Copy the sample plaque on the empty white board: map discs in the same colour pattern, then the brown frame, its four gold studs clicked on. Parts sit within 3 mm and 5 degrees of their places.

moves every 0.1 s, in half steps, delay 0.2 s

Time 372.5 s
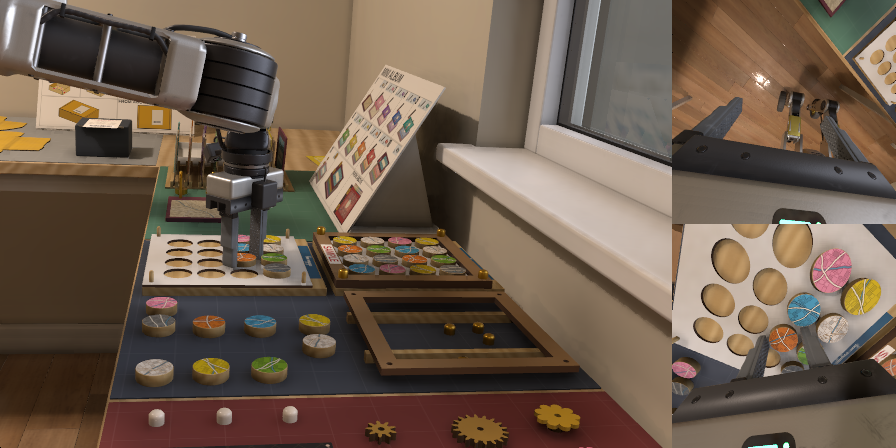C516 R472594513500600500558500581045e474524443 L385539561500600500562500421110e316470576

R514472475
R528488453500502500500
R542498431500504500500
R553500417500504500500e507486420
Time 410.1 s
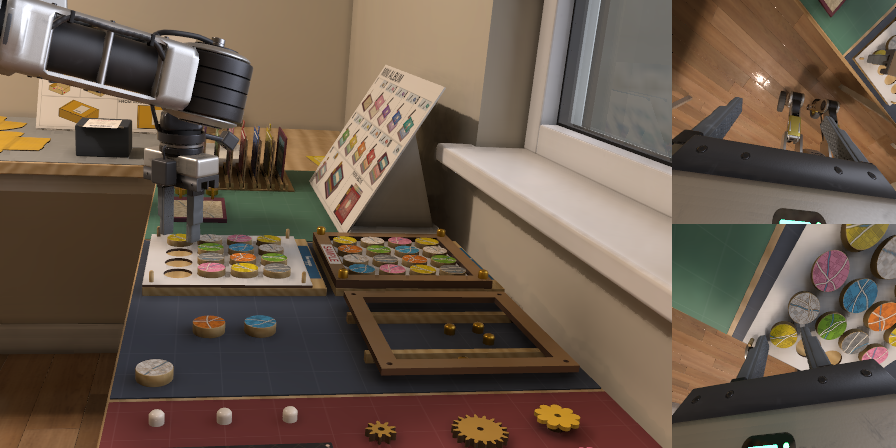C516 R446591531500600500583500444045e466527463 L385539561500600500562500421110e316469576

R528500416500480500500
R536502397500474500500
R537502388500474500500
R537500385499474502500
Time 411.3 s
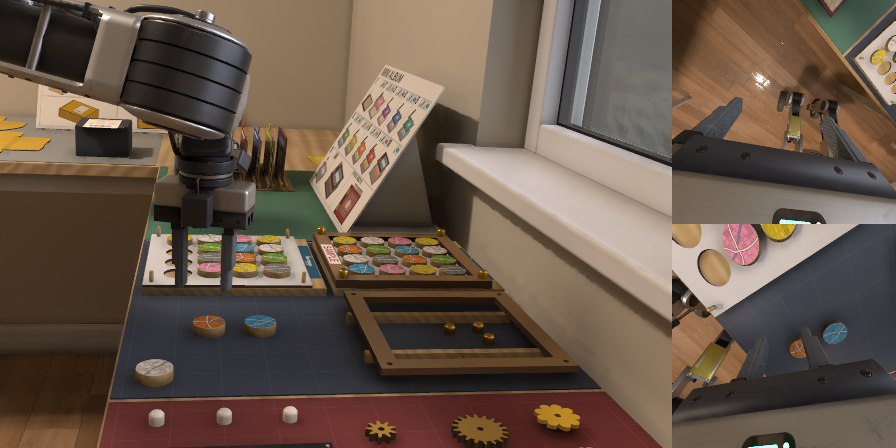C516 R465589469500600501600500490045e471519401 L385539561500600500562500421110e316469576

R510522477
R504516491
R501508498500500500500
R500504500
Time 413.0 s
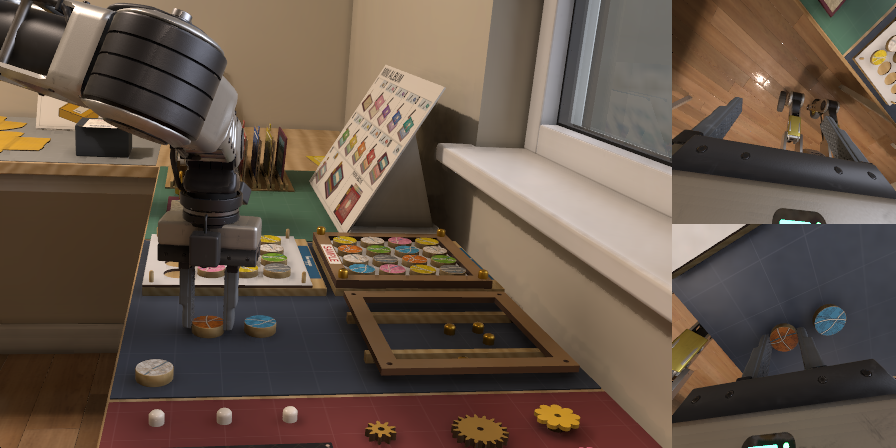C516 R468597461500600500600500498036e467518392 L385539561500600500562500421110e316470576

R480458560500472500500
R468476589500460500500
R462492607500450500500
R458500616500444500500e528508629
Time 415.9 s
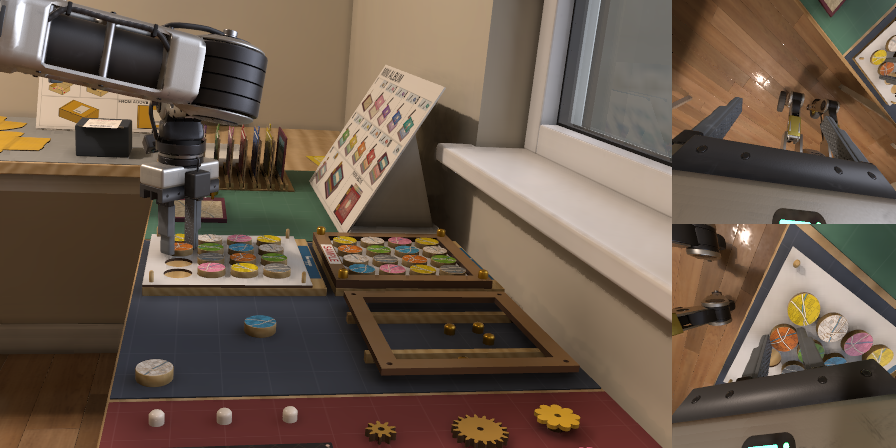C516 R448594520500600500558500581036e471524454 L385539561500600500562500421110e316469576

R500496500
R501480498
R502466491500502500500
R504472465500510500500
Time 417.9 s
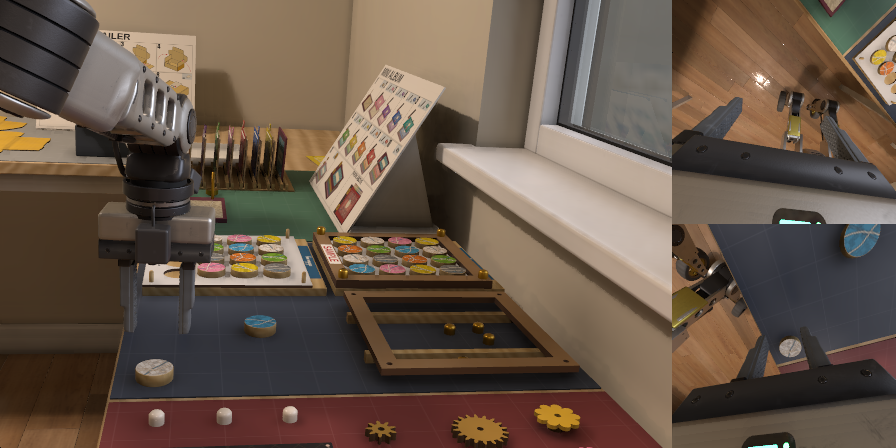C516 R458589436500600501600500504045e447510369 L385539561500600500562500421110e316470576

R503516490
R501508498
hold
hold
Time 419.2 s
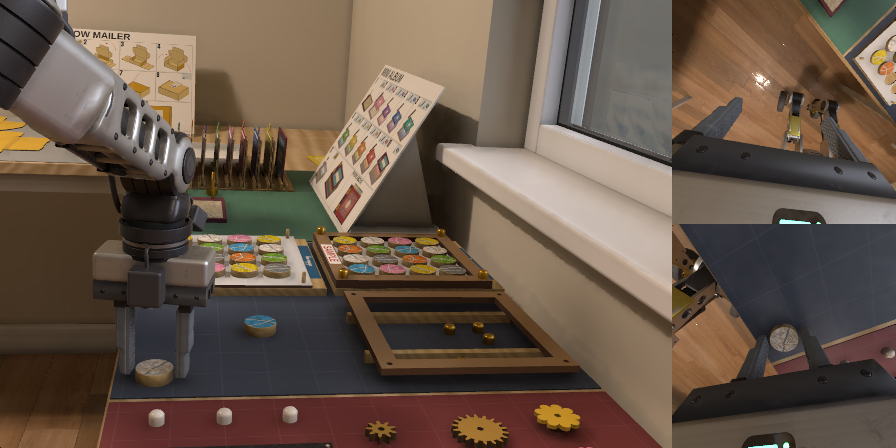C516 R459597430500600500600500498045e445509367 L385539561500600500562500421110e316470576

R500500500500500500460
R500500500500500500490
R500500500500500500490
R500490500500500500490
R499472502
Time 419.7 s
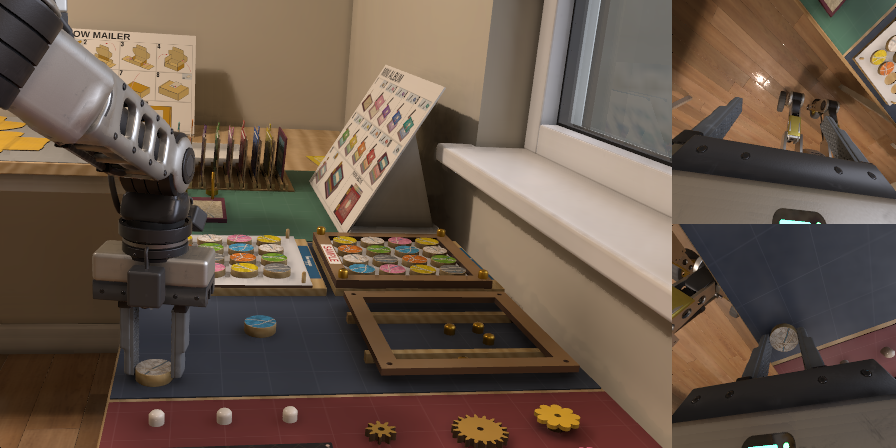C516 R459597430500600500600500498036e445509367 L385539561500600500562500421110e316470576

R497458518500494500500
R493456542500484500500
R491468571500474500500
R489486594500468500500
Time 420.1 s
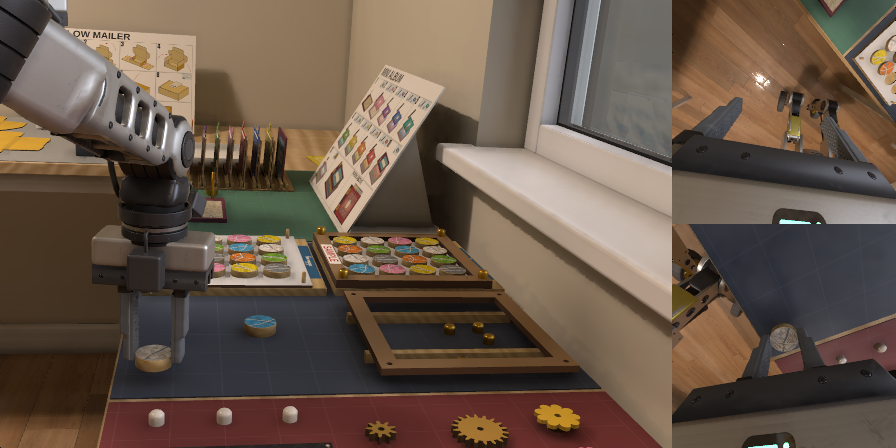C516 R459592431500600500600500499036e444509366 L385539561500600500562500421110e316470576

R486496608500464500500e592526597
R484500611500460500500
R487500610500460500500
R485500609502462501500
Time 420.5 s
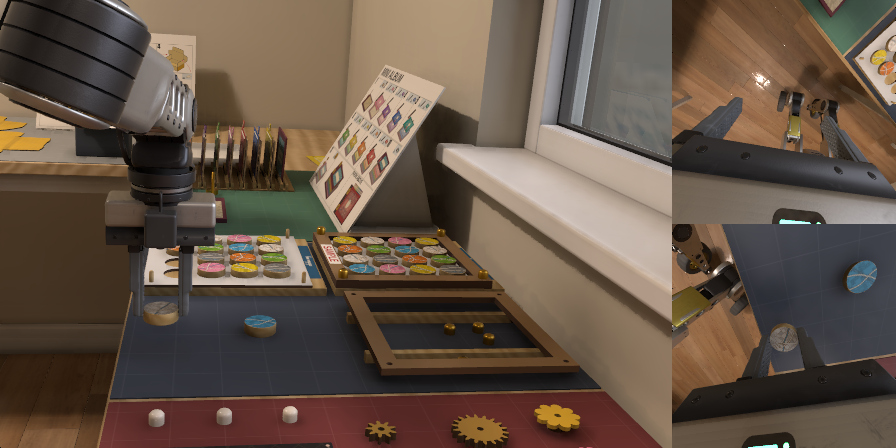C516 R456588450500600500598500521036e459514380 L385539561500600500562500421110e316470576

R485500609503462500500
R484500611503462500500
R484500611500460500500
R485498609500460500500
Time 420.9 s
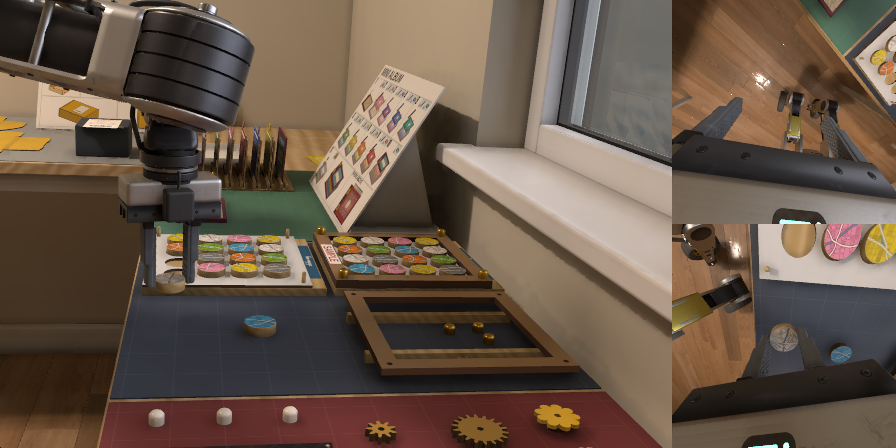C516 R454588473500600500587500549036e473518405 L385539561500600500562500421110e316470576

R486498605503464500500e502500607
R488500596503466500500
R489502577500472500500
R493506555500482500500
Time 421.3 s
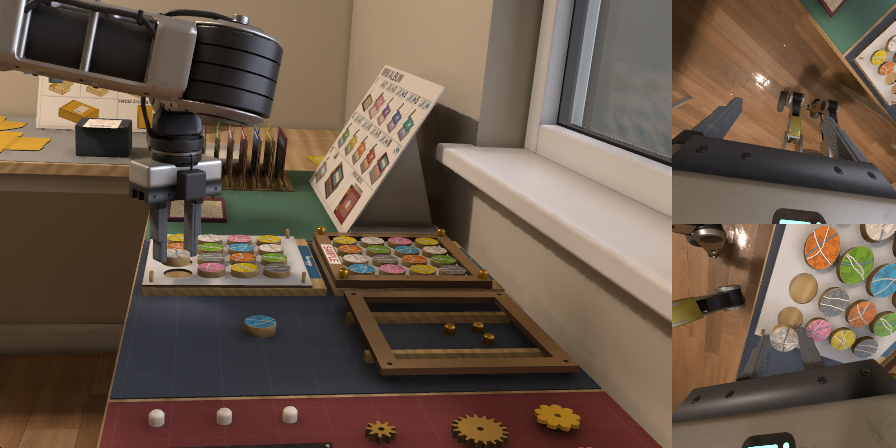C516 R451588496500600500570500571036e476519430 L385539561500600500562500421110e316469576

R497510530502490501500
R499514512
R499512504501498498500
hold
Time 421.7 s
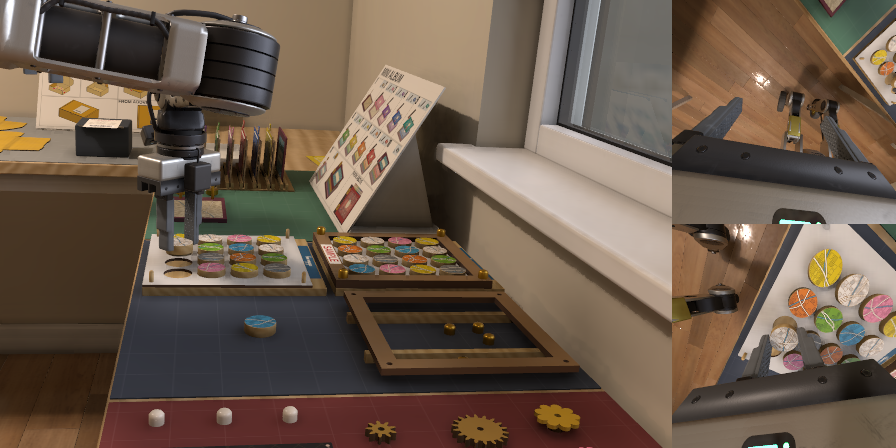C516 R450589509500600500559500581036e475520442 L385539561500600500562500421110e316469576

R500500500
hold
hold
hold
R500510500
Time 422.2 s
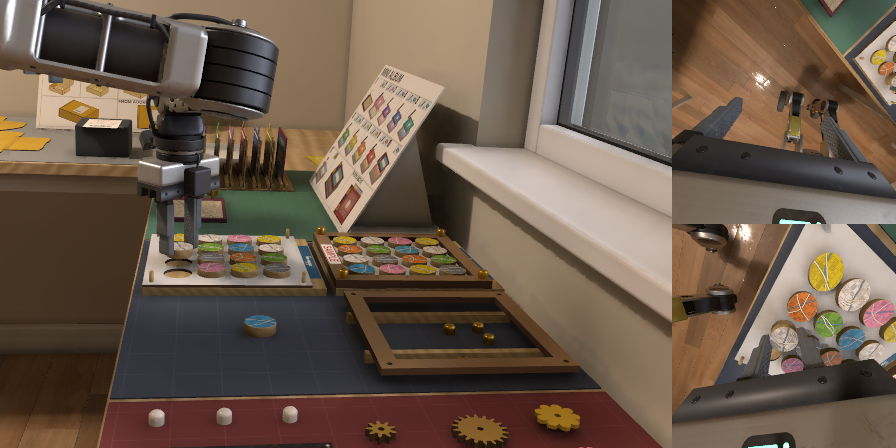C516 R450590509500600500558500582036e474521443 L385539561500600500562500421110e316469576

R500518500
R498518499499500502500
R500514500
hold
R500504500500500500510
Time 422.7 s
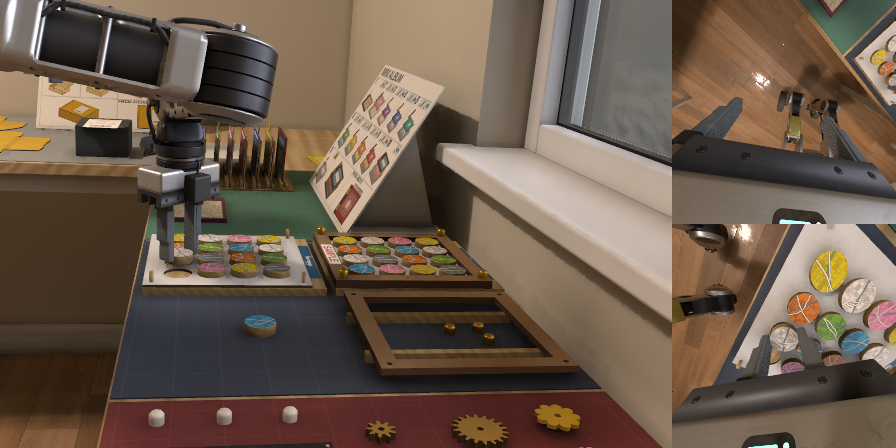C516 R450593509500600500558500582036e474522443 L385539561500600500562500421110e316469576

R500502500500500500509
hold
hold
R500496500
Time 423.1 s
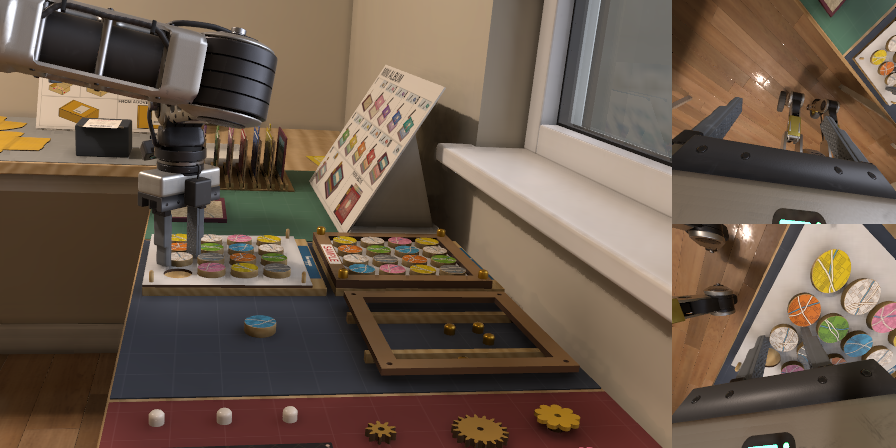C516 R450594509500600500558500582046e474523443 L385539561500600500562500421110e316469576

R501480498
R505466494501502498500
R519472474500510500500
R535488454500520500500
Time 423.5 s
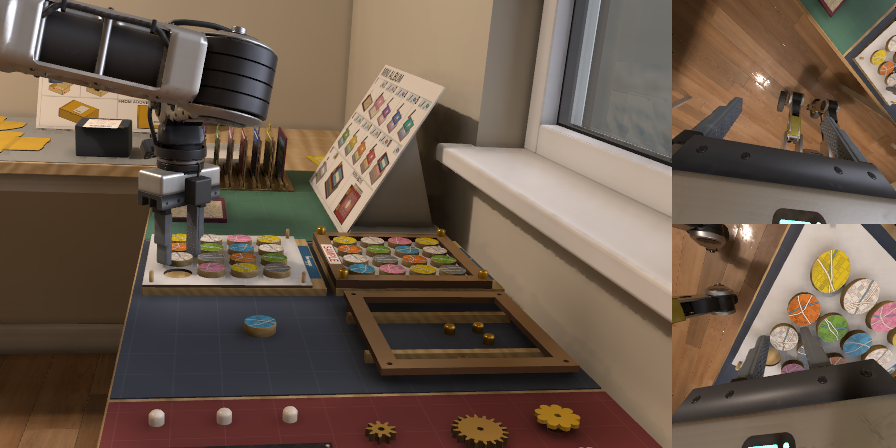C516 R450593509500600500558500582045e474522443 L385539561500600500562500421110e316469576

R551498433500528500500
R561500419500534500500
R567500411500536500500
R567500411500538500500
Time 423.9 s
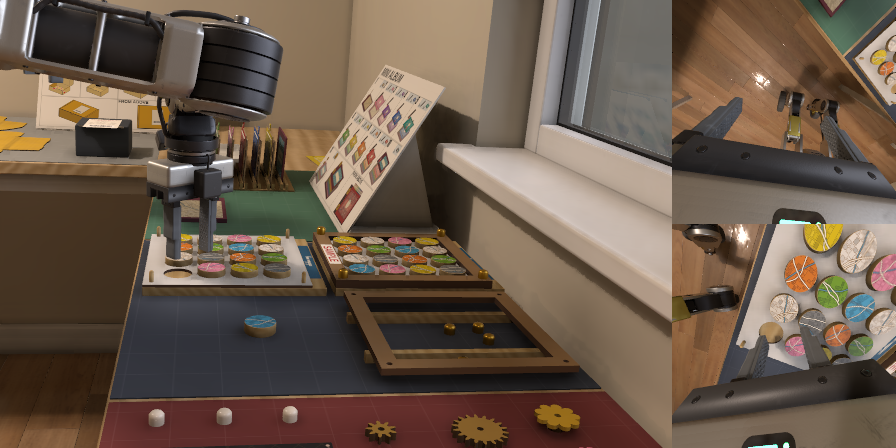C516 R456589500500600500568500573045e476520432 L385539561500600500562500421110e316469576

R567500411500538500500
R566500412499536502500
R561502419497534500500
R554504428498530499500e480486440
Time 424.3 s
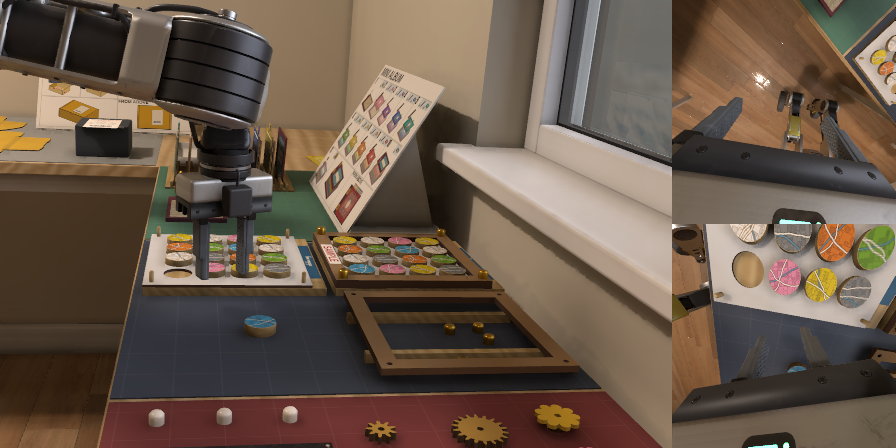C516 R470589481500600501585500552045e474518410 L385539561500600500562500421110e316469576

R538514446500522500500
R525522466500514500500
R513522482
R506516495
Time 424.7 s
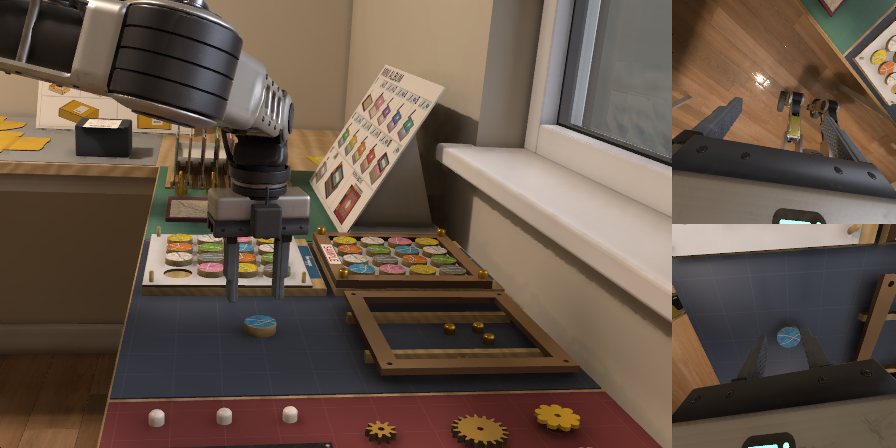C516 R481590466500600500595500532045e470516397 L385539561500600500562500421110e316470576

R501508498
hold
hold
R500512500500502500500
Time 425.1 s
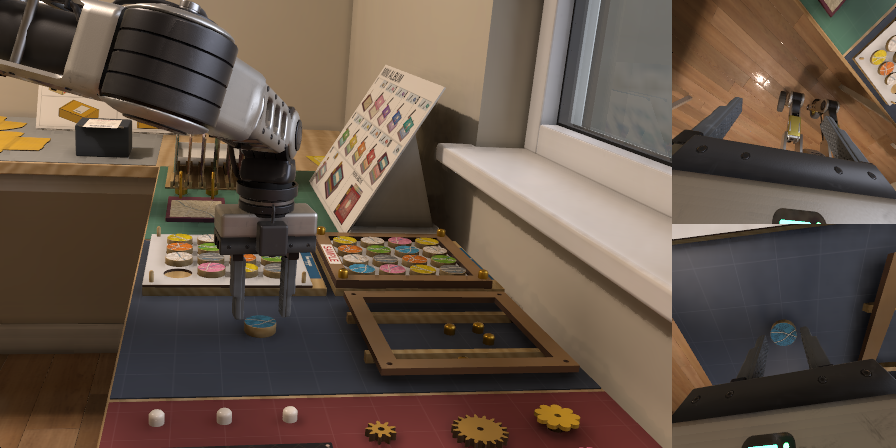C516 R483594463500600500595500530045e469517396 L385539561500600500562500421110e316470576

R500520500
R498518499
R499510502500500500460
R499504502500500500460
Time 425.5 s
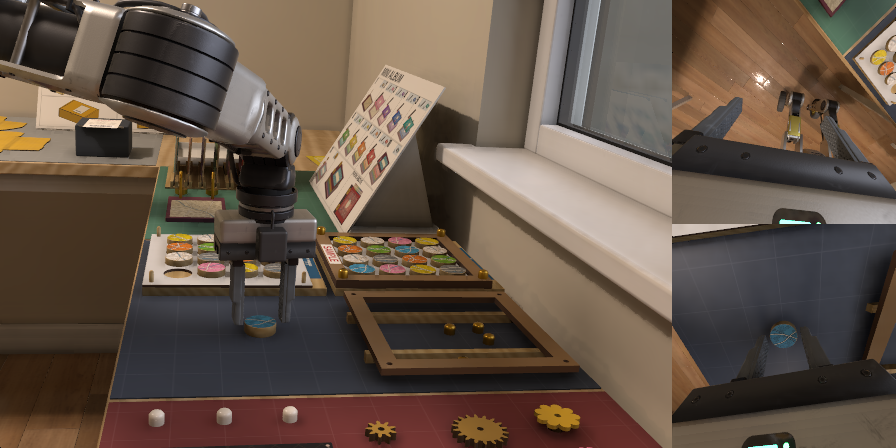C516 R483596463500600500596500529045e469518396 L385539561500600500562500421110e316470576

R500500500500500500460
R500500500
R500498500
R499482502500498500500
R495462506500496500500
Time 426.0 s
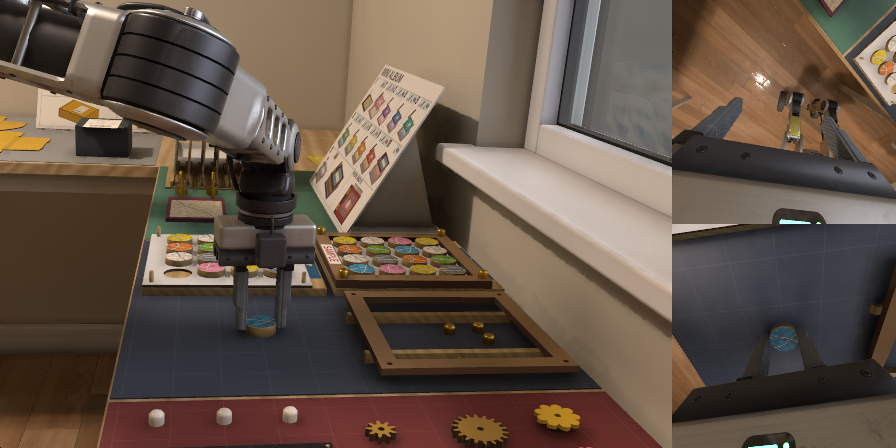C516 R483597463500600500596500529036e469518397 L385539561500600500562500421110e316470576

R478456523500488500500
R459460544500476500500
R441476565500464500500
R428492579500458500500e525502576
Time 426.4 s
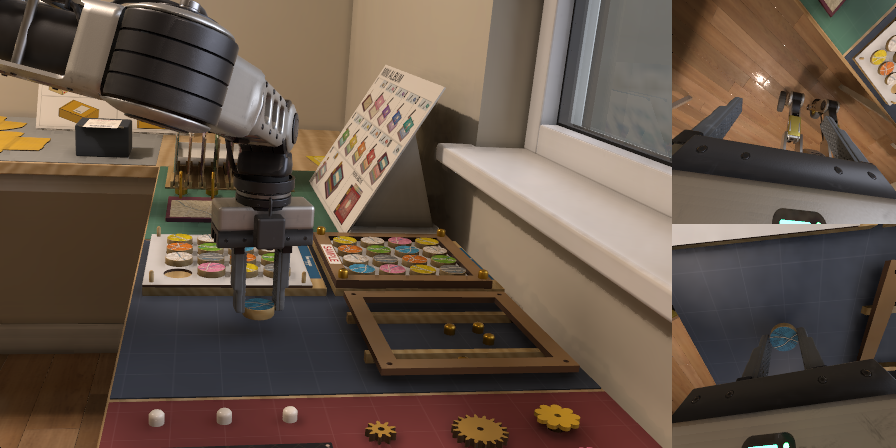C516 R481591465500600500594500533036e469517397 L385539561500600500562500421110e316470576

R421500585500454500500
R421500585500454500500
R425500579500456500500
R435500569500462500500
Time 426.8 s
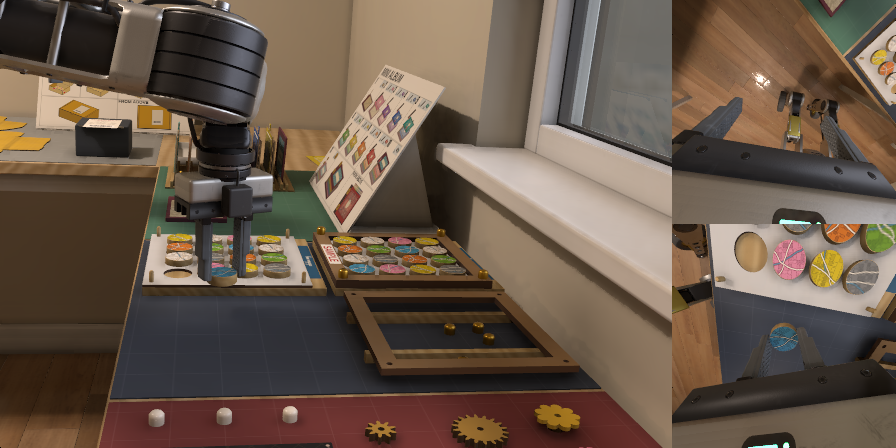C516 R467588481500600500581500559036e475517411 L385539561500600500562500421110e316470576

R454504551502472501500
R470508533502482501500
R485512516
R494512505500498500500
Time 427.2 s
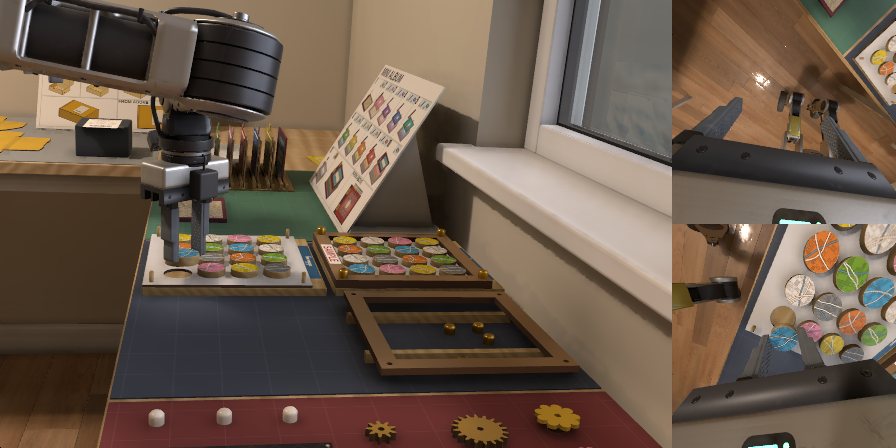C516 R454588496500600500561500579036e476519429 L385539561500600500562500421110e316470576

R499508502
R500504500
hold
hold
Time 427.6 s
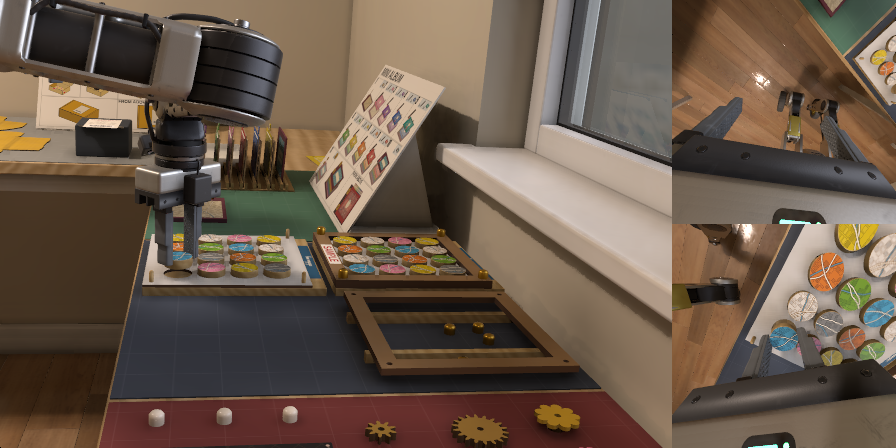C516 R451590498500600500558500581036e476521432 L385539561500600500562500421110e316470576

R500508500500498500500
R501516498
R501518498
R500512500
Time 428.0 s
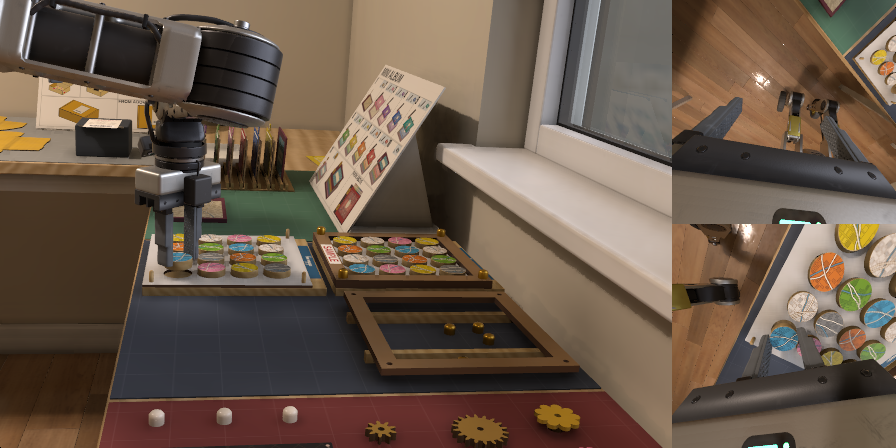C516 R451591498500600500558500582036e476521432 L385539561500600500562500421110e316470576

R499508502
R500506500500500500510
R500502500500500500509
hold
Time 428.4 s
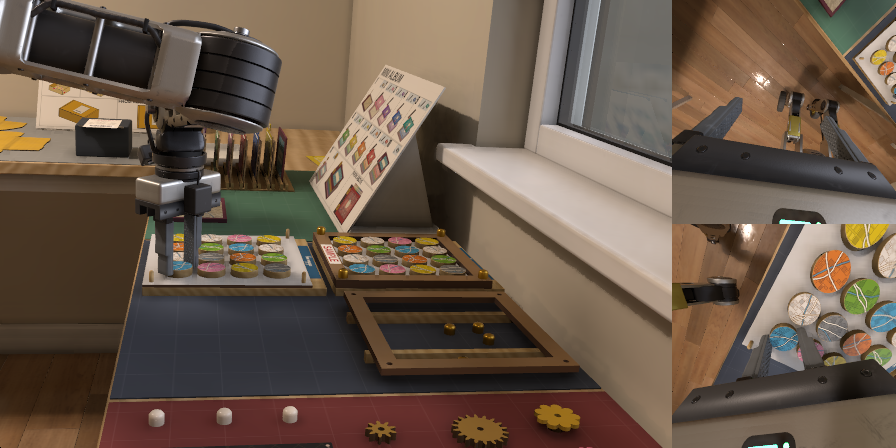C516 R452594498500600500558500582036e476523432 L385539561500600500562500421110e316470576

hold
R500496500
R501480498
R508466496502502501495
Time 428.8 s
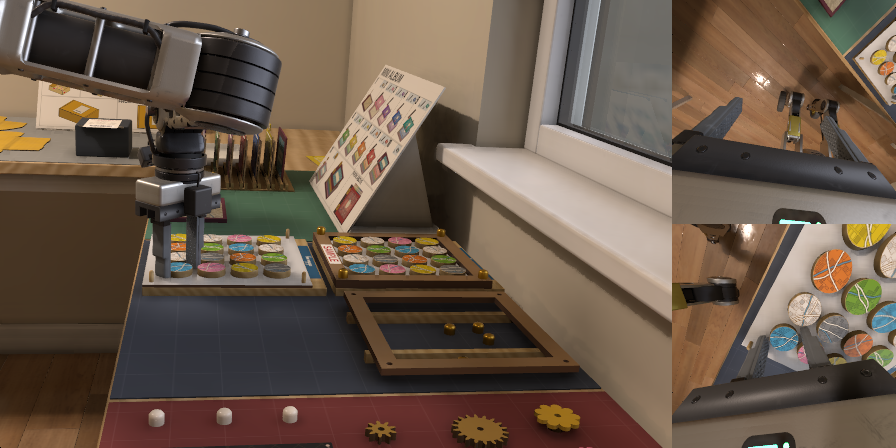C516 R452594498500600500558500582045e476523432 L385539561500600500562500421110e316470576

R528472483505510506500
R552488471509520512500
R575498457514528518500e496490406
R593500447517534520500
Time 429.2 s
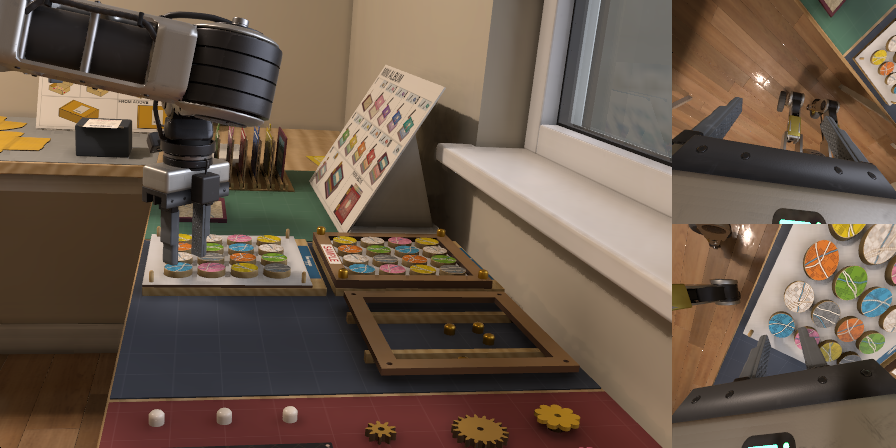C516 R455589496497600502562500579040e476520428 L385539561500600500562500421110e316470576

R602500444521536518500
R602500444522536517500
R604498446522536517500
R604498446524536515500
